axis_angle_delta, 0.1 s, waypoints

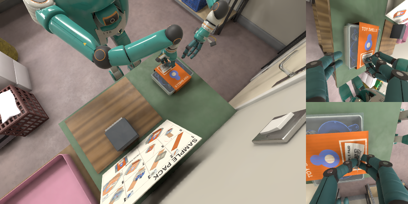R 491 98 70, -10 0 -100, -99 -1 10, 1, tips 0 -7 144, 12 12 146, -12 9 146. L 543 201 104, 2 -64 -77, 1 -77 64, 70, tips 0 44 145, 12 -43 146, -12 -43 147. Base. Camera 800 -234 759, -26 18 -95, 65 76 -4

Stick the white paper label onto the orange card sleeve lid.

right position: 0.1 0.0 -0.2; rotation: -0.02 0.50 0.87 2.9; gripper: 0.0; thumb: 0.0 0.0 0.0; index: 0.0 -0.1 0.1; middle: 0.0 0.0 -0.1
left position: -0.1 -0.1 -0.1; rotation: 0.94 -0.35 0.03 0.6; gripper: 7.1; thumb: 0.0 -0.1 0.1; index: 0.0 0.0 0.1; middle: 0.0 0.0 0.0
base: 0.1 0.0 0.0
